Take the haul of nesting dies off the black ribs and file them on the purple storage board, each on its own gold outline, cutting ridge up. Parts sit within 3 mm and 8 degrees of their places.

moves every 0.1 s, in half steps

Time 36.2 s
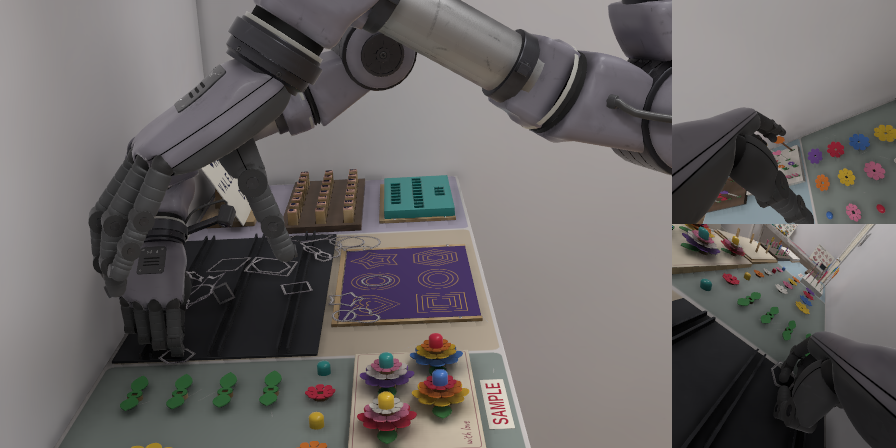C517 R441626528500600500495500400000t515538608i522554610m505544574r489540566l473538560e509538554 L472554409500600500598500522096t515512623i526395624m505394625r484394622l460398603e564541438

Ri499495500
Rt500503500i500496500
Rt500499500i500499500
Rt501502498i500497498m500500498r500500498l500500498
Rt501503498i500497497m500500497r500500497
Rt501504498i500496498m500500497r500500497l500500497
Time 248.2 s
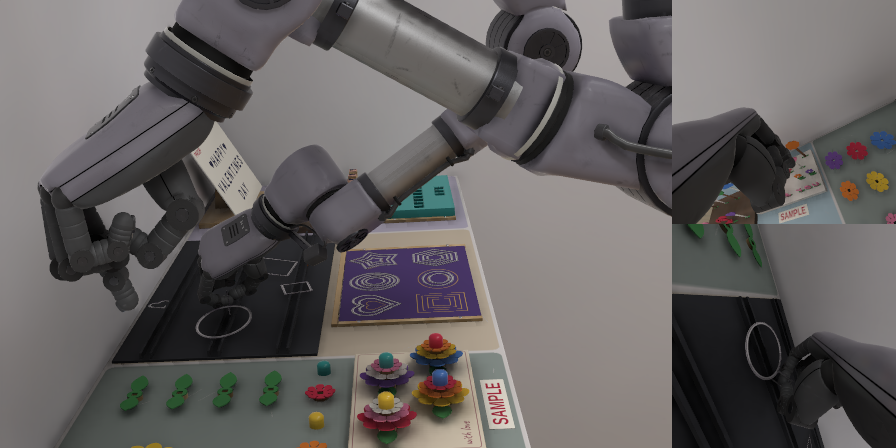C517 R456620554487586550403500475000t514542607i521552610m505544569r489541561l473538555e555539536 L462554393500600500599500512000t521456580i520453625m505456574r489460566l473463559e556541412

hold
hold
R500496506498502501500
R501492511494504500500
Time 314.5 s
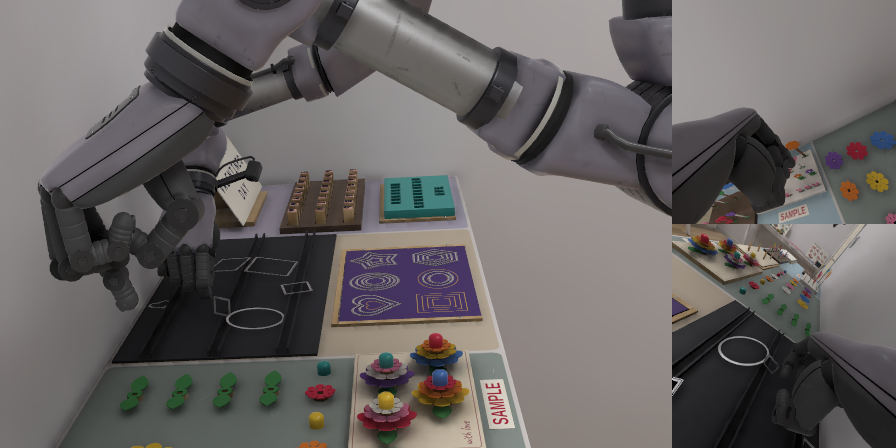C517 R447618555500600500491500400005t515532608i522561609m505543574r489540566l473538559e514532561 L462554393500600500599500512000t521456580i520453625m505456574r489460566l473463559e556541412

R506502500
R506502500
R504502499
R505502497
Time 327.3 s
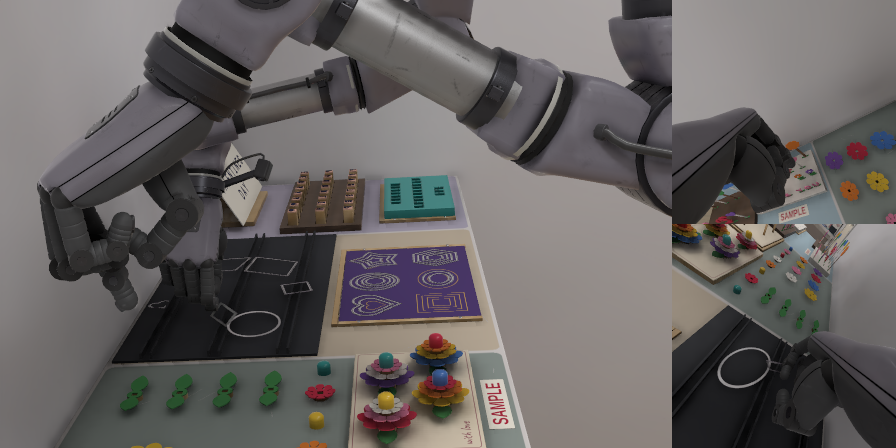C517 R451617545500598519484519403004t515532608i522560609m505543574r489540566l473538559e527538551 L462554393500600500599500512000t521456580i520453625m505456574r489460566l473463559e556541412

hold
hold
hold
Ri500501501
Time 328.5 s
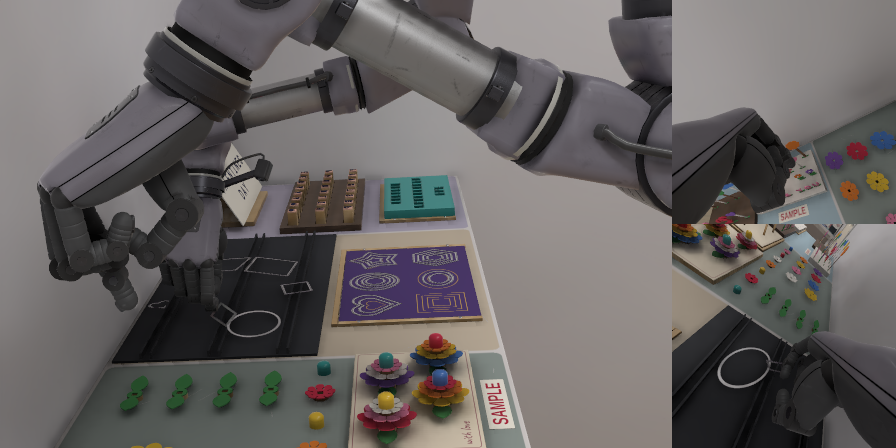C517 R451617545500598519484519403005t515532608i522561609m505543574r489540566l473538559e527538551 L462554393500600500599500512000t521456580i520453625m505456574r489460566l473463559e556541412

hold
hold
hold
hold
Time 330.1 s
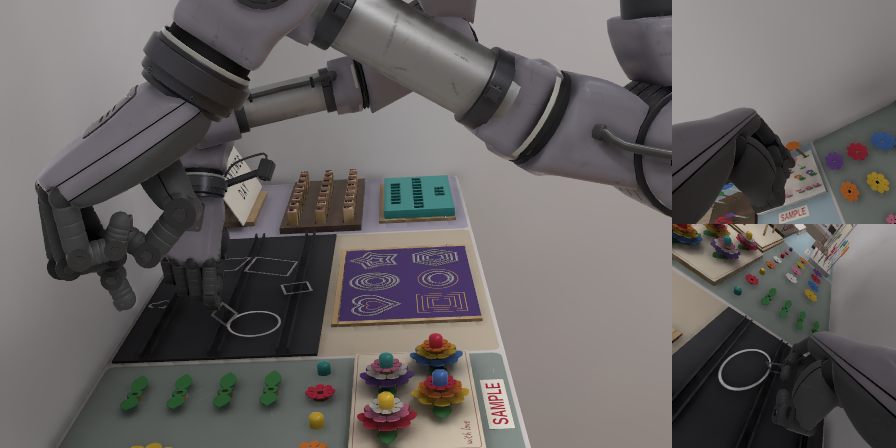C517 R452616545500598519484519403004t515532608i522559609m505543574r489540566l473538559e528538552 L461554393500600500599500512000t521456580i520453625m505456574r489460566l473463559e556541412

hold
R513508500
Ri500503502
hold
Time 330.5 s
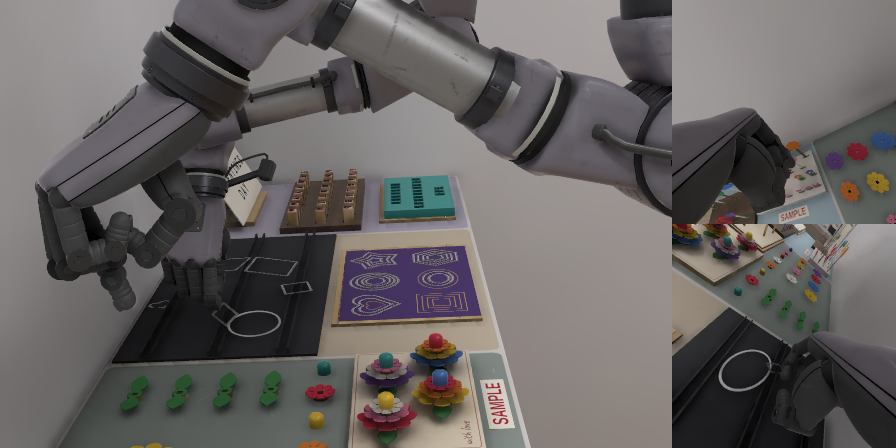C517 R452616545500598519483518403004t515532608i522559608m505543574r489540566l473538559e528538552 L461554393500600500599500512000t521456580i520453625m505456574r489460566l473463559e556541412

hold
Ri500504503
hold
hold
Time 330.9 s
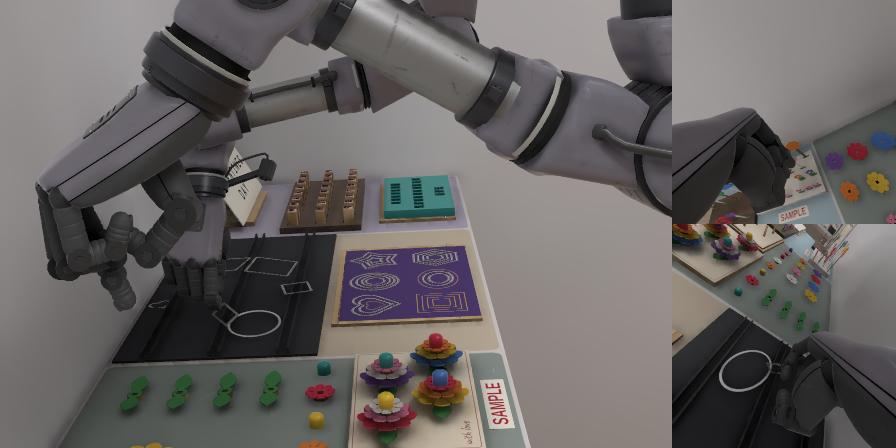C517 R452616545500598519484518403004t515532608i522560609m505543574r489540566l473538559e528538552 L461554393500600500599500512000t521456580i520453625m505456574r489460566l473463559e556541412

Ri500504503
hold
Ri500504503
hold
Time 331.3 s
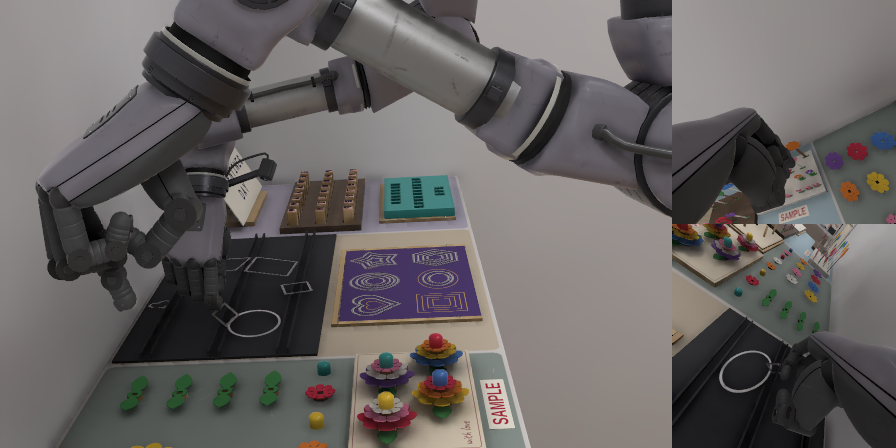C517 R452616545500598518484518403004t515532608i522560609m505543574r489540566l473538559e528538552 L461554393500600500599500512000t521456580i520453625m505456574r489460566l473463559e556541412

Ri500504503
hold
Ri500499499
Ri500497498
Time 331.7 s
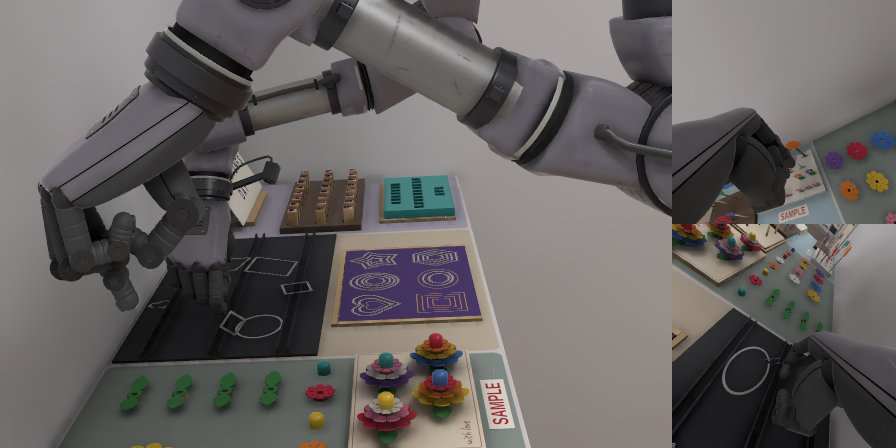C517 R454617545501598519484519403006t515532608i522563611m505543574r489540566l473538559e529538551 L462554393500600500599500512000t521456580i520453625m505456574r489460566l473463559e556541412

hold
hold
R502498501
R504498499
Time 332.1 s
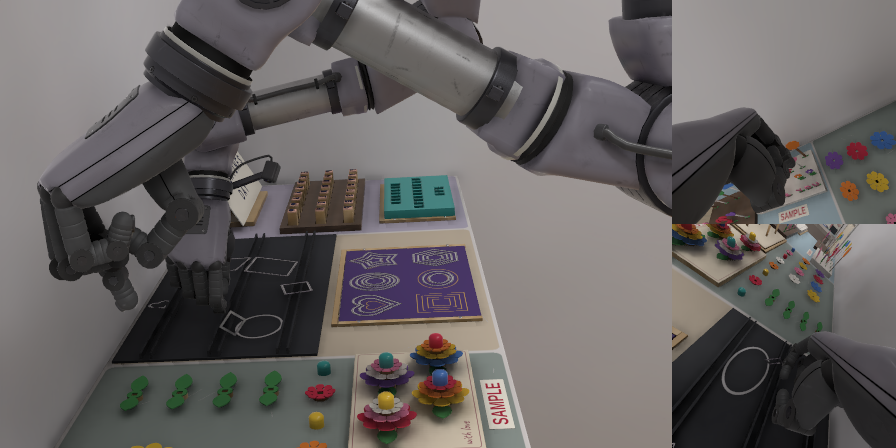C517 R454617545500598519484519403005t515532608i522561610m505543574r489540566l473538559e529538551 L462554393500600500599500512000t521456580i520453625m505456574r489460566l473463559e556541412

R506500500
R506500500
R506498500
R506498500
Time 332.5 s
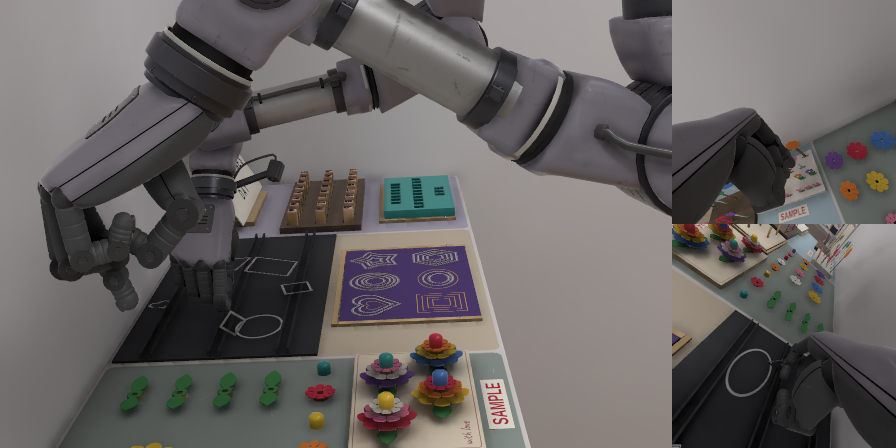C517 R455617545500598519484519403005t515532608i522561610m505543574r489540566l473538559e530538552 L462554393500600500599500512000t521456580i520453625m505456574r489460566l473463559e556541412

R506500500
R506500500
R506500500
R506500500
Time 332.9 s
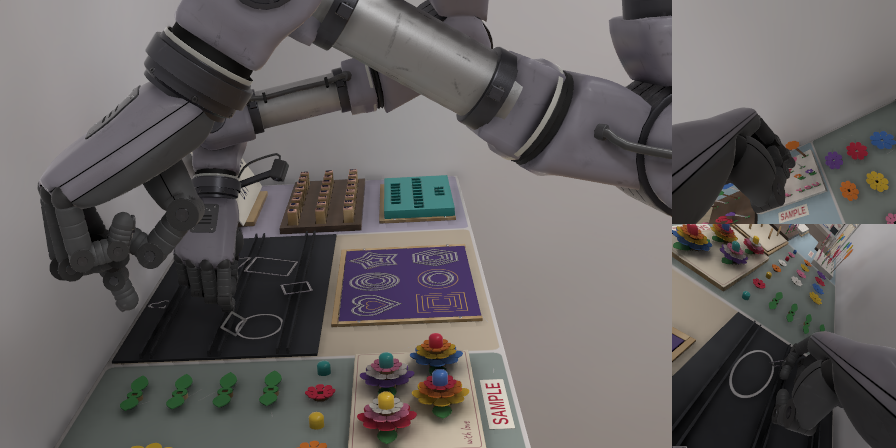C517 R457617545500598519484519403005t515532608i522561610m505543574r489540566l473538559e532538552 L462554393500600500599500512000t521456580i520453625m505456574r489460566l473463559e556541412

R506500500
R506502500
hold
hold
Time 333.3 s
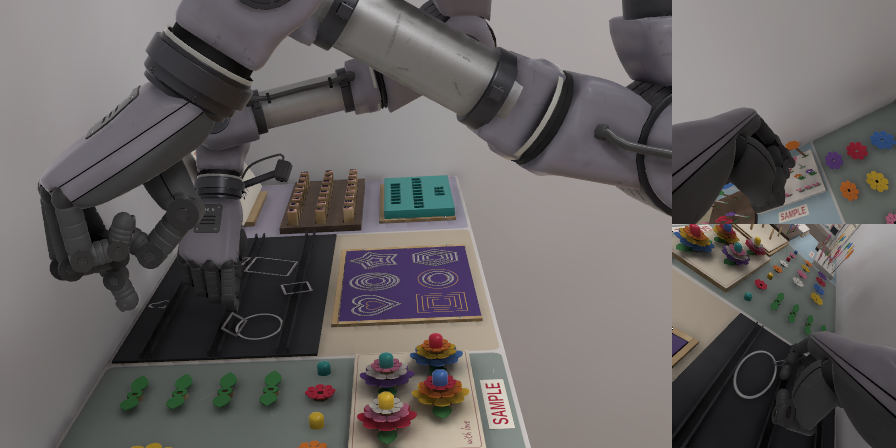C517 R458617545500598519484519403005t515532608i522561610m505543574r489540566l473538559e533538552 L462554393500600500599500512000t521456580i520453625m505456574r489460566l473463559e556541412

hold
hold
hold
R500496500498500499500
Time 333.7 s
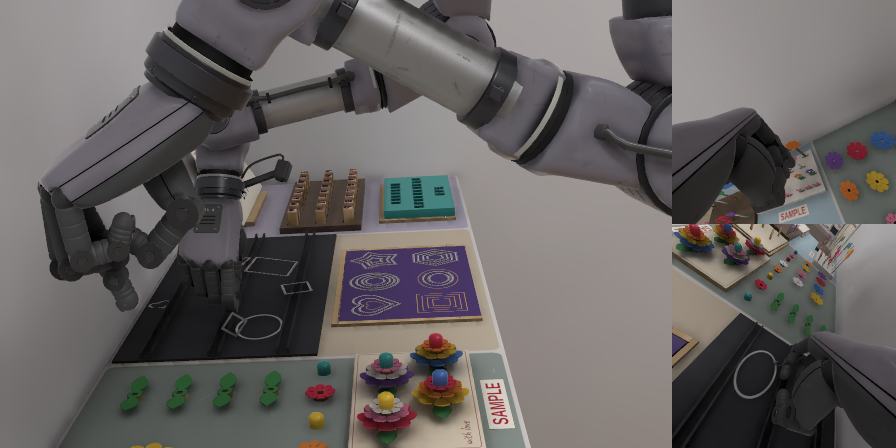C517 R458617545500598519484519403005t515532608i522561610m505543574r489540566l473538559e533538552 L462554393500600500599500512000t521456580i520453625m505456574r489460566l473463559e556541412

R500490500496500499500
R502488501494498500500
R503488497490494499500
R502490486488494498500
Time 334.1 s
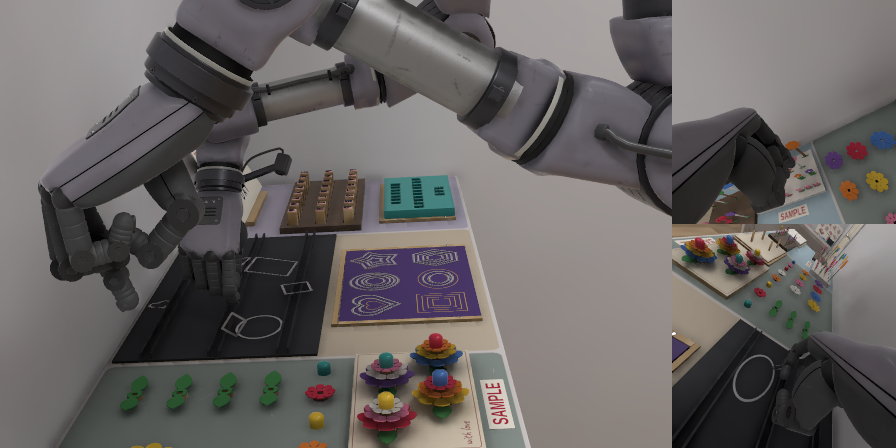C517 R458614544501599513487513402005t515532608i522561610m505543574r489540566l473538559e533537555 L462554393500600500599500512000t521456580i520453625m505456574r489460566l473463559e556541412

R501494477487494500500
R505500476487492500500
R509502478490492499500
R509504478490494499500
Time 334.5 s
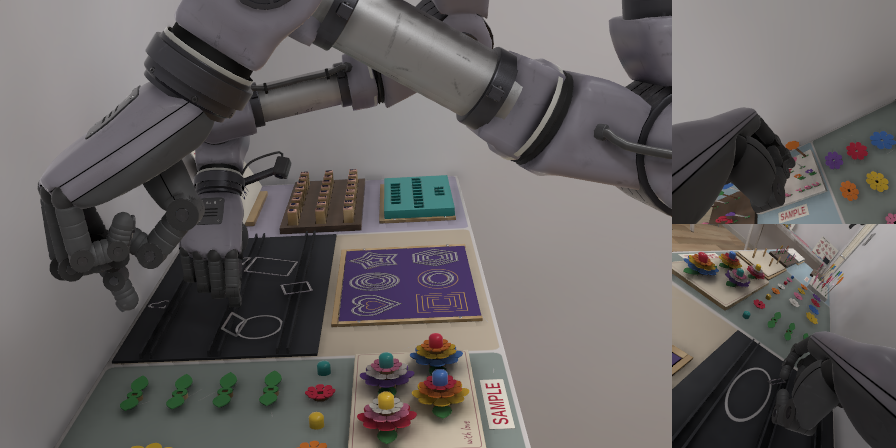C517 R459614538500600505492505400005t515532608i522561610m505543574r489540566l473538559e533537555 L462554393500600500599500512000t521456580i520453625m505456574r489460566l473463559e556541412

R508508480489496501500
R507516485
R503522490496498499500
R501522496
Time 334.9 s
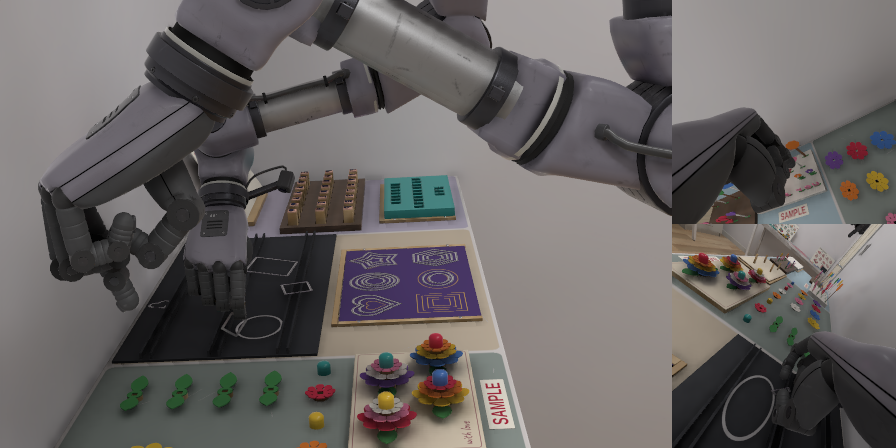C517 R460618535500600500494500400005t515532608i522561610m505543574r489540566l473538559e532538553 L462554393500600500599500512000t521456580i520453625m505456574r489460566l473463559e556541412

R499520502
R499516502
R498510499
hold
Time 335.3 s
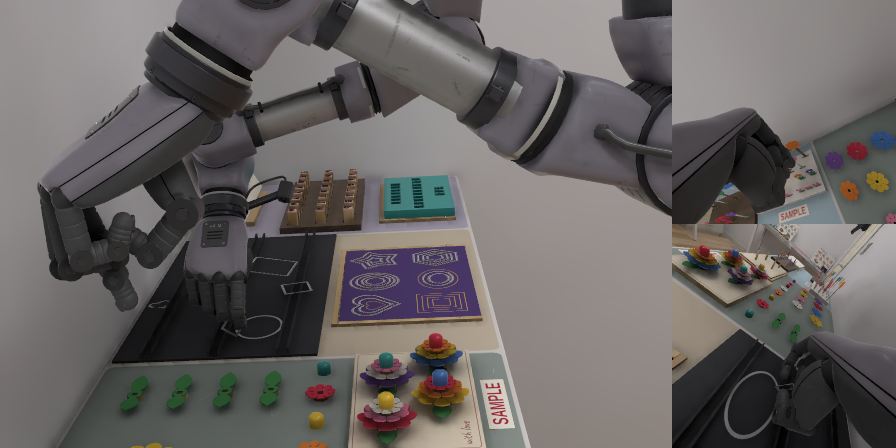C517 R460621535500600500494500400005t515532608i522561610m505543574r489540566l473538559e530538552 L462554393500600500599500512000t521456580i520453625m505456574r489460566l473463559e556541412

hold
Rt500501500i500498499
Rt500504500i499494499
hold
Rt500504500i500495500
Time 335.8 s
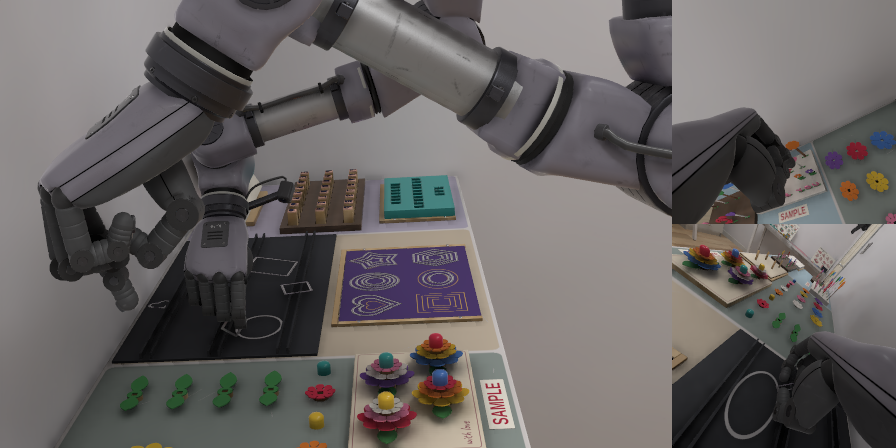C517 R460621535500600500494500400000t515535608i522556609m505543574r489540566l473538559e530538552 L462554393500600500599500512000t521456580i520453625m505456574r489460566l473463559e556541412

Rt500503500i500496500
Rt500503500i500496500
Rt500504500i500496500
Rt500504500
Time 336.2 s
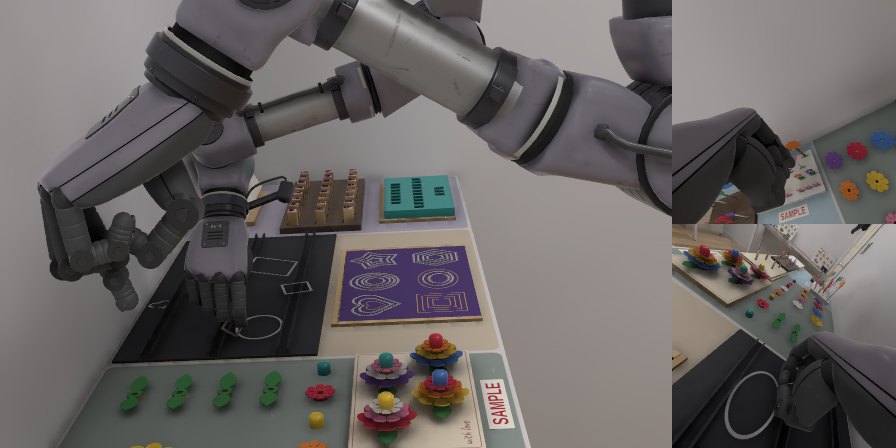C517 R460621535500600500494500400000t515538609i521551610m505543574r489540566l473538559e530538552 L462554393500600500599500512000t521456580i520453625m505456574r489460566l473463559e556541412

Rt500501499i500498499
Rt501506496i499494495m500500498r500500498l500500499
Rt502510493i499490492m500500497r500500497l500500497
Rt502512493i499489492m500500497r500500497
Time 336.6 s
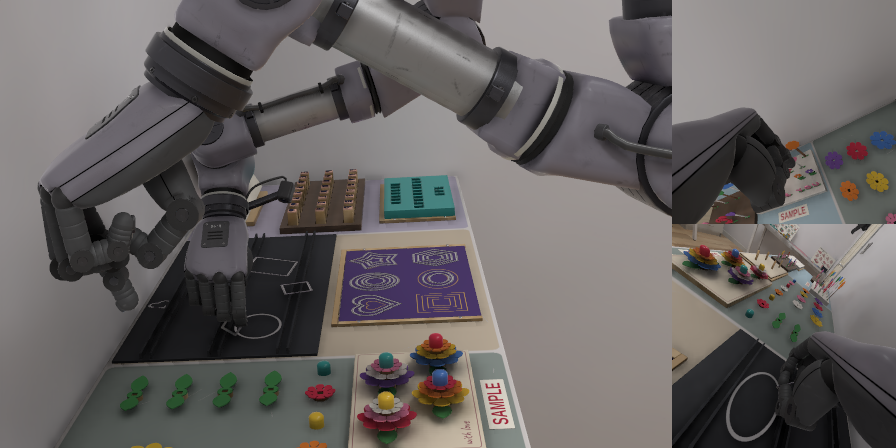C517 R460621535500600500494500400000t515540607i521549608m505543572r489540564l473538558e530538552 L462554393500600500599500512000t521456580i520453625m505456574r489460566l473463559e556541412

Rm500500497r500500497l500500498
Ri499490494m500500497r500500497l500500498
Rt504510495m500500497r500500497l500500498
Rm500500497r500501497l500500498
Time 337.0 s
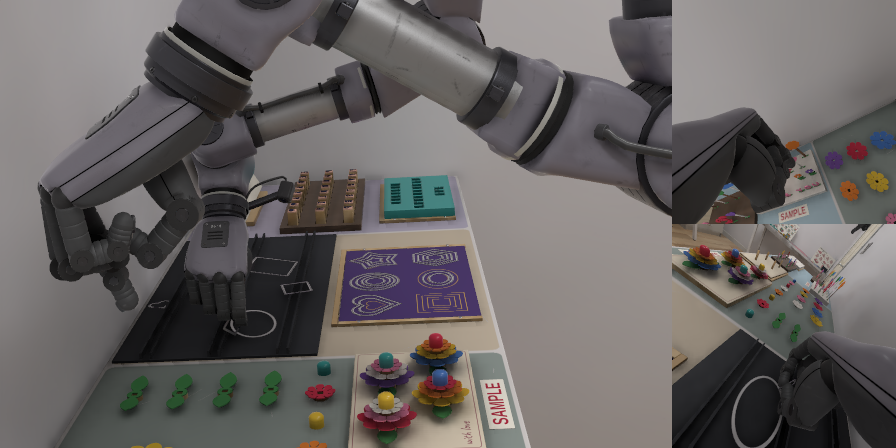C517 R460621535500600500494500400000t513542606i521548608m505543568r489540560l473538555e530538552 L462554393500600500599500512000t521456580i520453625m505456574r489460566l473463559e556541412

Rt505511495i499490493m500500497r500501497l500501498
hold
Rm500500497r500501498l500501498
hold
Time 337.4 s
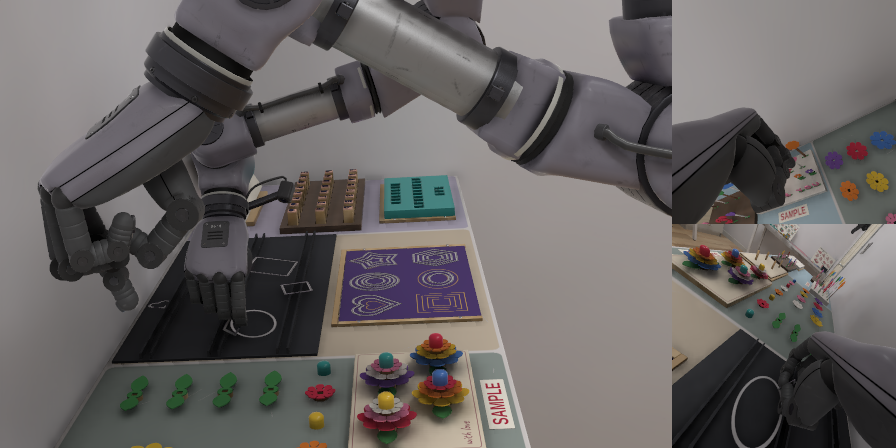C517 R460621535500600500494500400000t513542607i521548608m505543565r488542557l473539553e530538552 L462554393500600500599500512000t521456580i520453625m505456574r489460566l473463559e556541412

hold
Ri499489493m500501499r500501499l500501499
hold
hold
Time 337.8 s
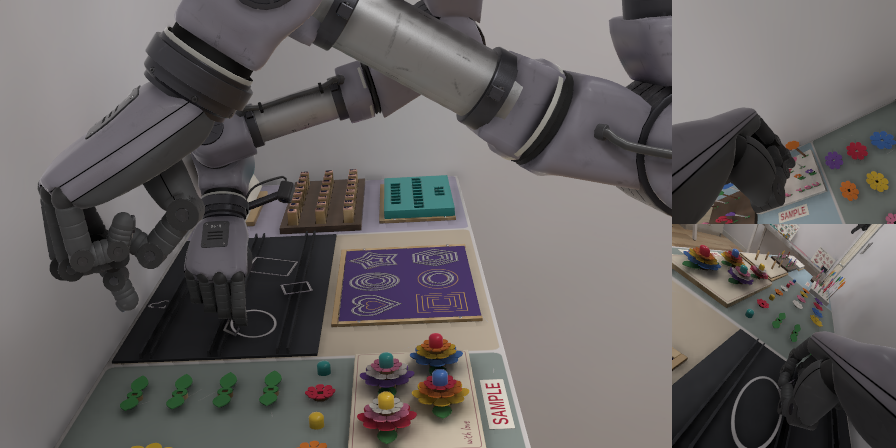C517 R460621535500600500494500400000t513542607i521548608m505544563r488543556l472540551e530538552 L462554393500600500599500512000t521456580i520453625m505456574r489460566l473463559e556541412

hold
hold
hold
hold
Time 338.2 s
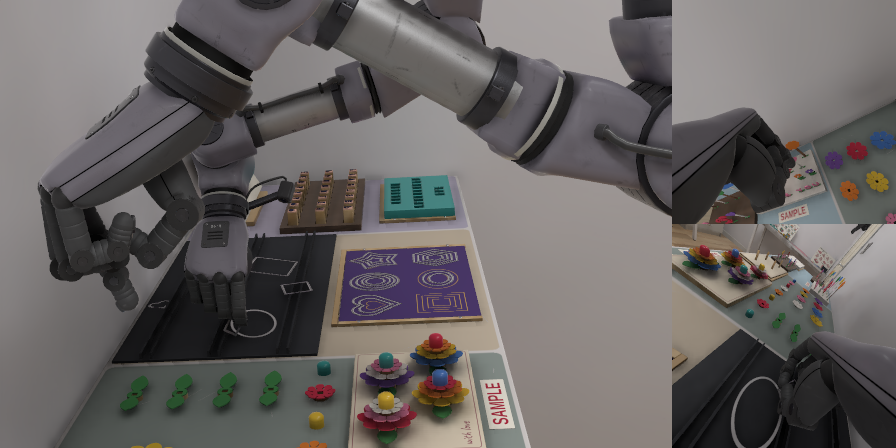C517 R460621535500600500494500400000t513542607i521548609m505544563r488543556l472540551e530538552 L462554393500600500599500512000t521456580i520453625m505456574r489460566l473463559e556541412

hold
Rt506512494i499489492m500501500
hold
hold
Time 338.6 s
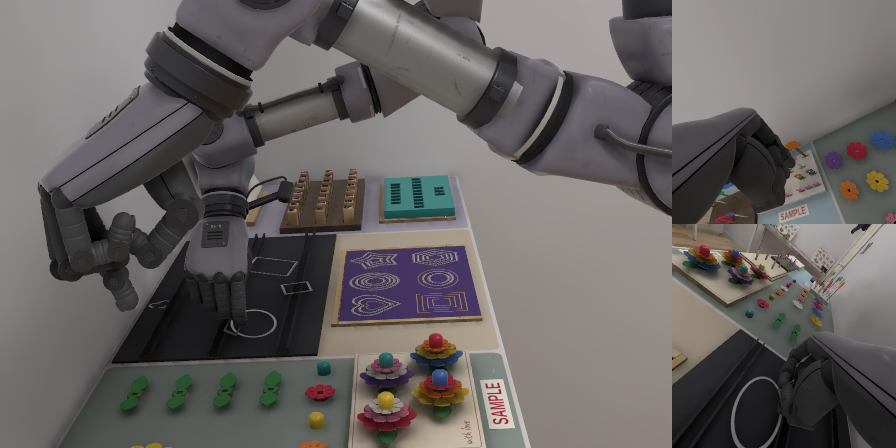C517 R460621535500600500494500400000t513542607i521548609m505545563r488543556l472540551e530538552 L462554393500600500599500512000t521456580i520453625m505456574r489460566l473463559e556541412

hold
hold
hold
hold
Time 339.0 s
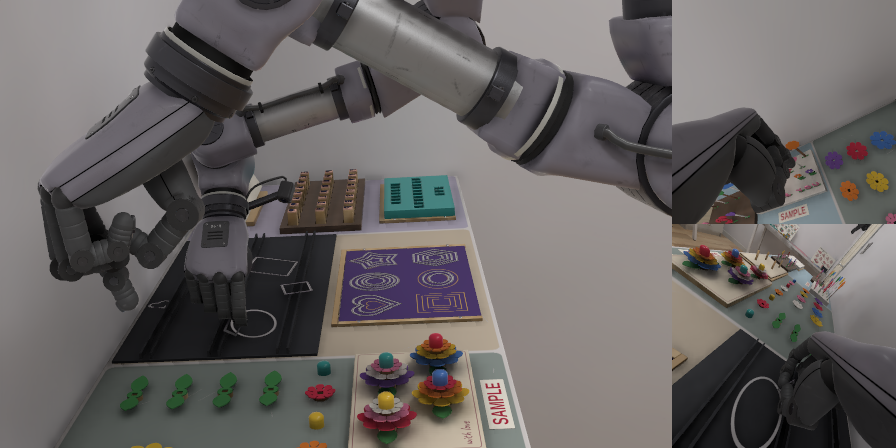C517 R460621535500600500494500400000t513542607i521548609m505545563r488543556l472540551e530538552 L462554393500600500599500512000t521456580i520453625m505456574r489460566l473463559e556541412

hold
hold
R502502501
R503506503
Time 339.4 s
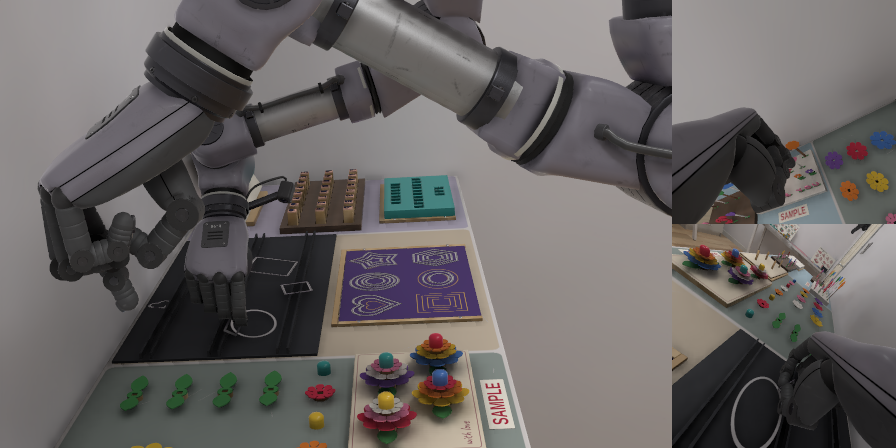C517 R460621535500600500494500400000t513542607i521548609m505545563r488543556l472540551e530538552 L462554393500600500599500512000t521456580i520453625m505456574r489460566l473463559e556541412

R505506504
R505506504
R505508504
R507510504
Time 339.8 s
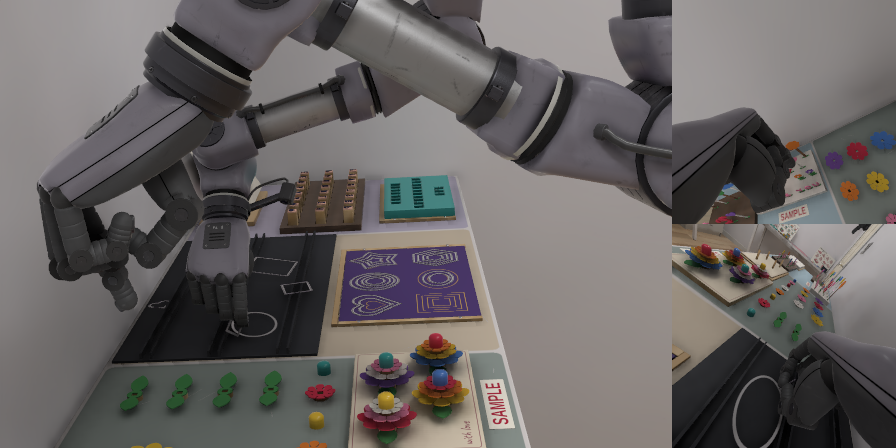C517 R461622536500600500494500400000t513542607i521548608m505545563r488543556l472540551e530538552 L462554393500600500599500512000t521456580i520453625m505456574r489460566l473463559e556541412

R507510504
R507512504t507511494
Rt502501501i500501501r500500501
R500500500t502497503i500505503m500499504r500498504l500499503
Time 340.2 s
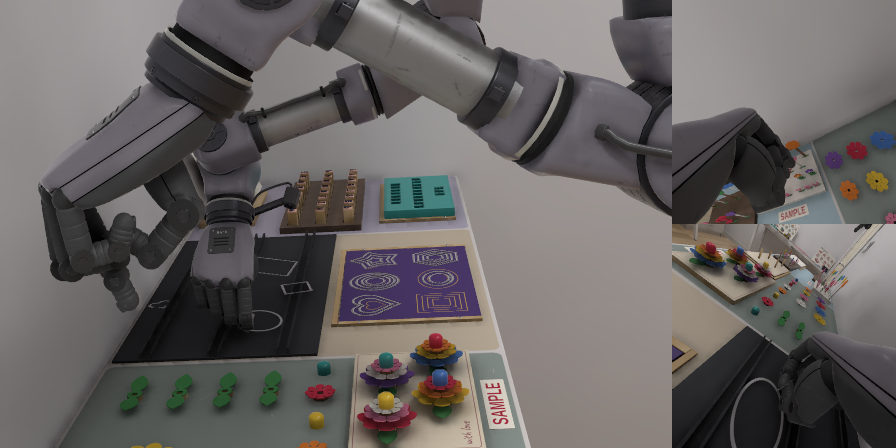C517 R462624537500600500494500400000t513545606i521545607m505545563r488543556l472540551e530538552 L462554393500600500599500512000t521456580i520453625m505456574r489460566l473463559e556541412

Rm500498507r500498506l501498505
Rt503499501m500499508r500498507l501498506
Rt504503499i500498498
Rt504504498i500497497m500500502r500500502l500500501
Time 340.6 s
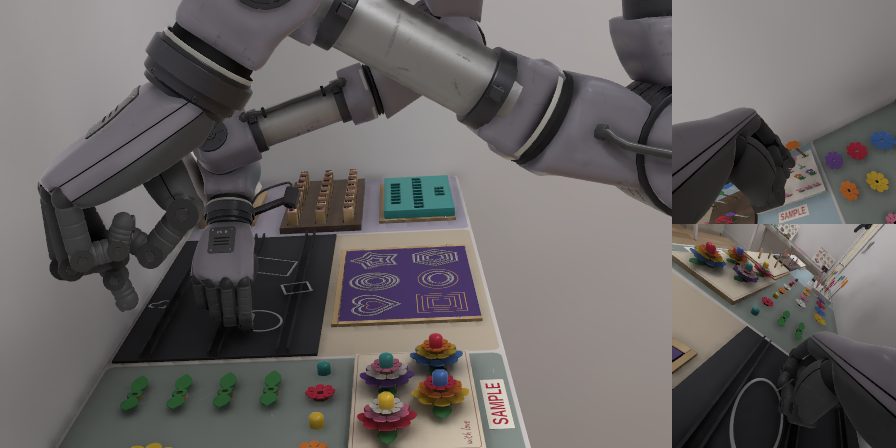C517 R462623537500600500494500400000t512543608i521549609m505544571r489540563l473538557e530538552 L462554393500600500599500512000t521456580i520453625m505456574r489460566l473463559e556541412

Ri500497498m500500499r500500499
Ri500497498m500500499
Rm500500497r500500497l500500498
Rt503500500i500500499m500500497
Rt502498500i500502500m500500499r500500499l500500499
Rm500500502r500500502l500500501
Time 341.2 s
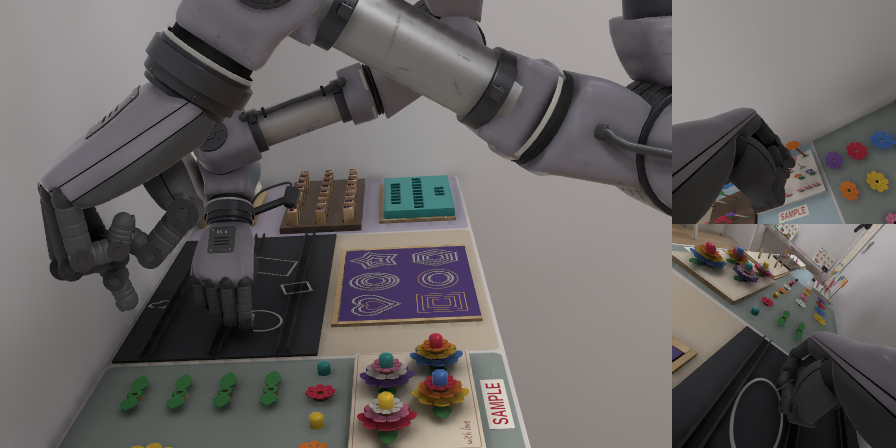C517 R462623537500600500494500400000t512543608i521550609m505544568r489541561l473538555e530538552 L462554393500600500599500512000t521456580i520453625m505456574r489460566l473463559e556541412

Rt503500499i500500499
Rm500500501r500500501
Rt502500500i500500499
Rt501494501i500506501m500500501r500500501l500500501
Rt501489501i501511501m500500503r500500503l500500503
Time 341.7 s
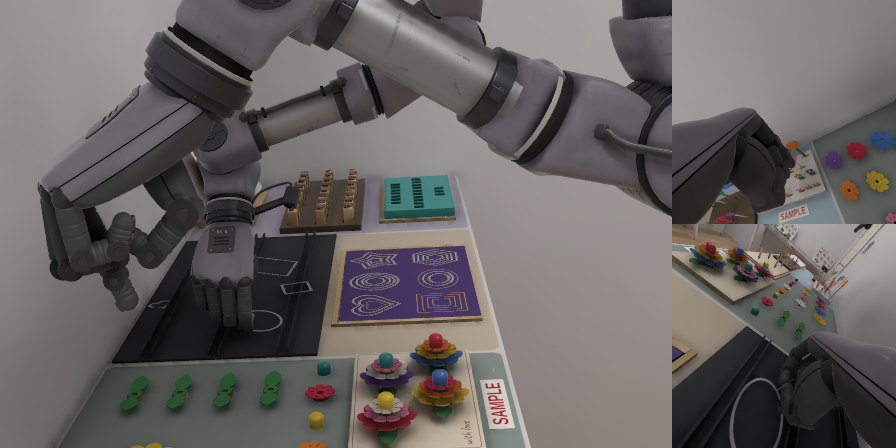C517 R462623537500600500494500400000t514541607i521552609m505544570r489541563l473538557e530538552 L462554393500600500599500512000t521456580i520453625m505456574r489460566l473463559e556541412

Rt501488501i501512501m500500504r500499503
Ri501507500
Rt500497500i500502500r500500501
R499498502499494502500
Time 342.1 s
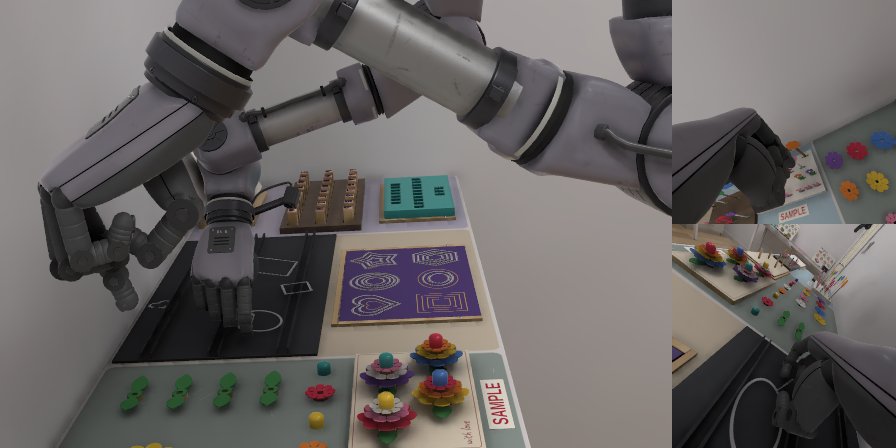C517 R462623537500600500494500400008t515530608i522563609m505544574r489540566l473538559e530538552 L462554393500600500599500512000t521456580i520453625m505456574r489460566l473463559e556541412

R501494502499484502500t501501500
R505492506500476500500
R505492506500472500500
R503492505500472500500t500501500i500499500
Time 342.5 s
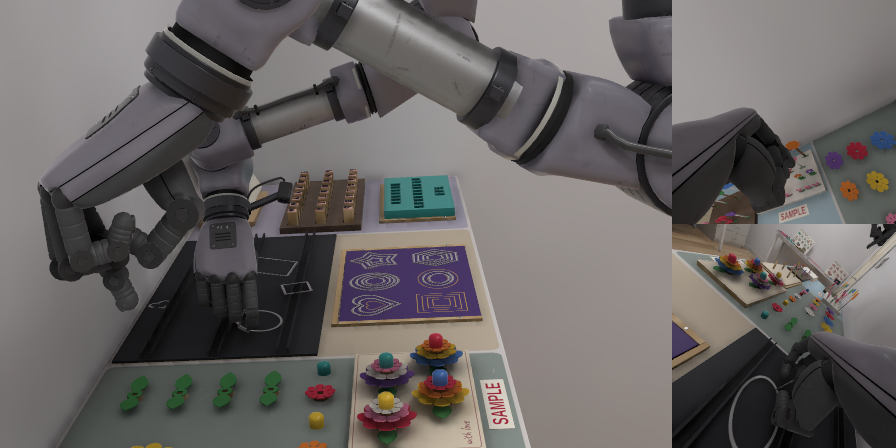C517 R462622537499600500510500401007t515531608i522563609m505544574r489540566l473538559e527538552 L462554393500600500599500512000t521456580i520453625m505456574r489460566l473463559e556541412

R503492503500472500500
R503494503500480500500
hold
hold
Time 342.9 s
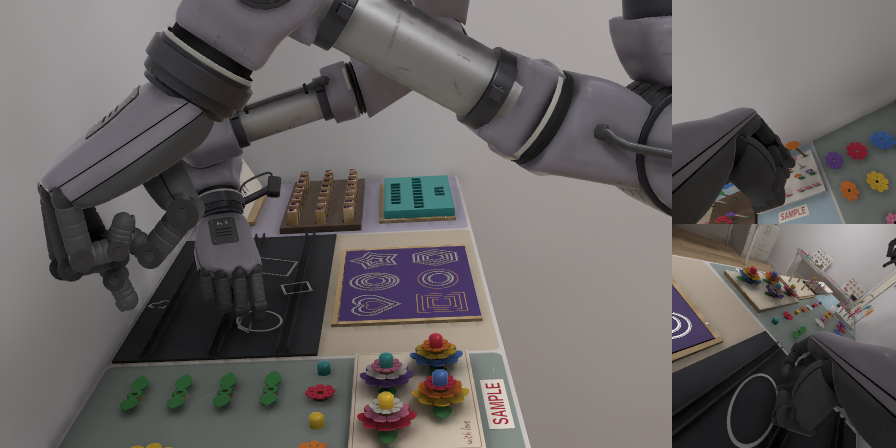C517 R463621538499600499525500403006t515531608i522562609m505544574r489540566l473538559e525538551 L462554393500600500599500512000t521456580i520453625m505456574r489460566l473463559e556541412

hold
Rt500503500i500497500
Rt500504500i499495500
Rt500504500
Rt500503500i499495500
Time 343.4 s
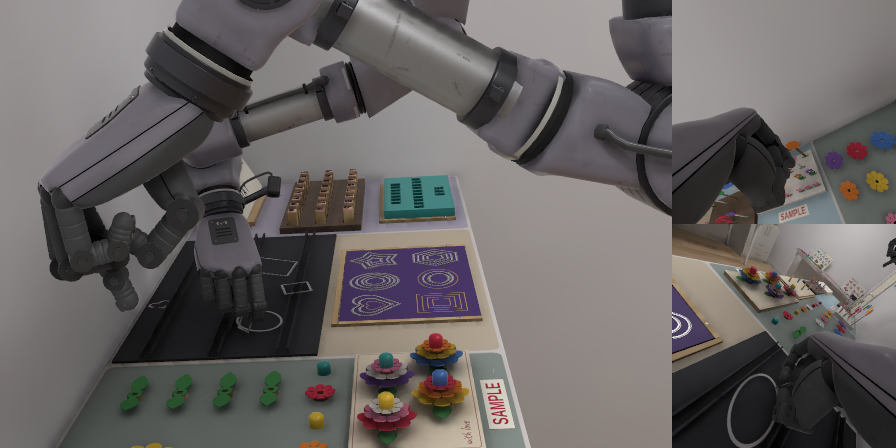C517 R463621538499600499524500403001t515535608i522557609m505544574r489540566l473538559e525538551 L462554393500600500599500512000t521456580i520453625m505456574r489460566l473463559e556541412

Rt500503500i499495500
Rt500503500i499495500
Rt500503500i499495500
Rt500504500
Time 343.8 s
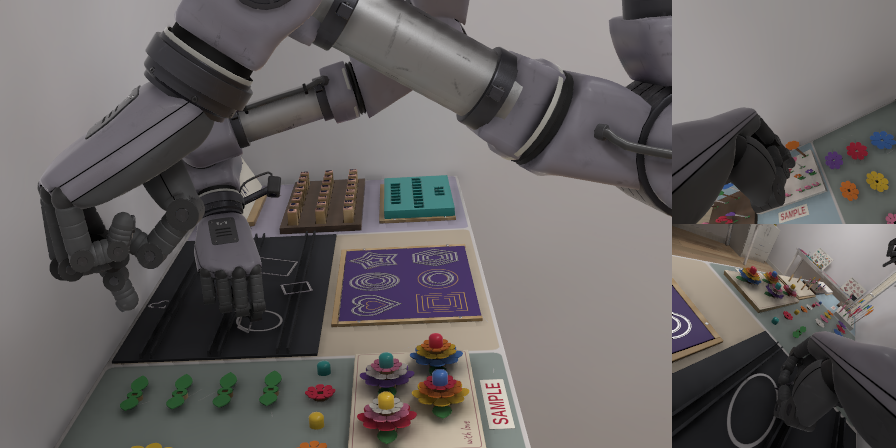C517 R463621538499600499524500403000t515538609i521551610m505544574r489540566l473538559e525538551 L462554393500600500599500512000t521456580i520453625m505456574r489460566l473463559e556541412

Rt500500499i500499500
Rt501502498i500498498m500500499r500500499l500500499
R500500500500506500500t501504497i499496496m500500497r500500497l500500497
R496500501500516500500i500496497
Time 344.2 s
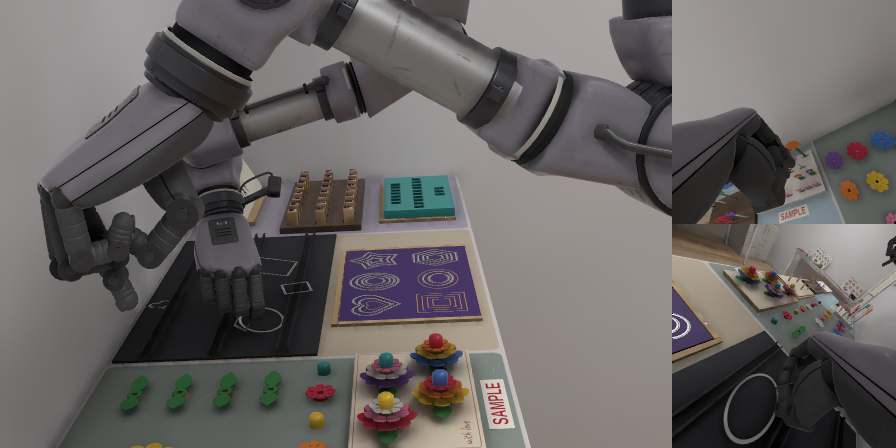C517 R463621538499600499524500403000t515539608i521550609m505544574r489540565l473538559e525538551 L462554393500600500599500512000t521456580i520453625m505456574r489460566l473463559e556541412

R493500502500526500500m500500497r500500497l500500498
R491498501500528500500t501504499m500500497r500500497l500500498
R493500504500528500500m500500497l500500498
R493500504500528500500m500500497r500500497l500500498
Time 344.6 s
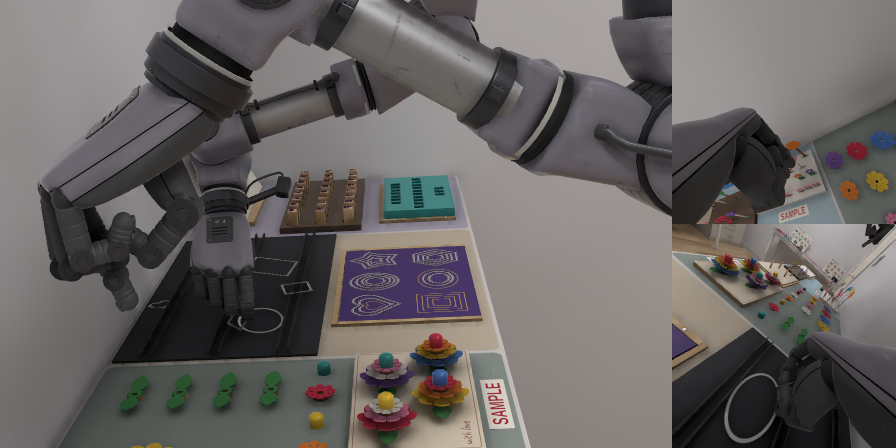C517 R461621539499600500502500400000t515540608i521550608m505544569r489540561l473538555e529537554 L462554393500600500599500512000t521456580i520453625m505456574r489460566l473463559e556541412

R495500503500528500500
R495502503500530500500i500496498m500500497r500501497l500501498
R495502503500522500500
Rm500500497r500501498l500501498
